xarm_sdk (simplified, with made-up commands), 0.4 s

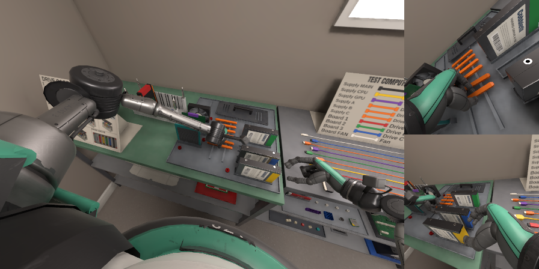R 372 -217 107, 0 75 -66, 100 0 0, 36, tips 15 21 124, 24 72 126, 6 72 126, -10 41 66, -21 39 59. L 479 51 26, -1 0 -100, -100 0 1, 2, tips 15 -34 125, 16 -58 126, 6 -44 75, -10 -40 66, -21 -39 59. Base. Head 17 49. Camera 87 22 562, 61 19 -77, 28 -96 -1
right.set_servo_cartesian([371.7, -217.1, 106.7, -179.9, -48.5, 90.1])
right.set_gripper_position(315)
right.move_thumb(14.9, 21.3, 124.2)
right.move_index(24.0, 71.9, 125.5)
right.move_middle(5.9, 71.8, 125.6)
right.move_ring(-9.7, 40.6, 65.7)
right.move_little(-21.1, 39.0, 59.3)
left.set_servo_cartesian([478.8, 51.0, 26.2, 179.5, 0.3, -90.1])
left.set_gripper_position(15)
left.move_thumb(14.6, -34.3, 124.6)
left.move_index(15.6, -58.5, 126.2)
left.move_middle(6.1, -43.6, 74.5)
left.move_ring(-9.8, -40.0, 65.9)
left.move_little(-21.3, -39.4, 59.2)
base.move(0.0, 0.0, 0.0)
head.move(16.5, 48.7)

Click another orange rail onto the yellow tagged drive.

right.set_servo_cartesian([371.8, -217.2, 107.0, -180.0, -48.5, 90.2])
right.move_thumb(15.0, 21.3, 124.2)
right.move_index(24.0, 72.0, 125.5)
right.move_middle(5.9, 71.9, 125.6)
right.move_ring(-9.7, 40.5, 65.6)
right.move_little(-21.0, 39.6, 58.5)
left.set_servo_cartesian([478.8, 51.0, 51.3, 179.5, 0.3, -90.1])
left.set_gripper_position(0)
left.move_thumb(15.8, -44.7, 120.4)
left.move_index(17.7, -48.3, 121.1)
left.move_middle(6.1, -43.7, 70.8)
left.move_ring(-9.8, -40.0, 62.1)
left.move_little(-20.8, -39.4, 56.2)
base.move(-0.1, -0.2, 0.0)
head.move(16.5, 48.5)
